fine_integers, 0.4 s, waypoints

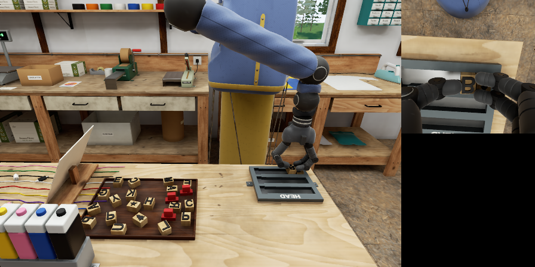R 537 225 36, 1 -2 -100, -23 97 -2, 18, tips 0 -21 158, 15 20 161, -15 20 161. Base. Camera 1360 92 554, -87 -23 -44, -25 97 0
53658,22537,3602,-3615,31109,-332,1846,0,-2097,15754,1517,1990,16096,-1517,2006,16075,0,0,0

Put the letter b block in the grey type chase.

53635,23028,3511,-3606,31221,-361,355,0,-1466,15397,1517,1404,15728,-1517,1406,15773,5,6,-4
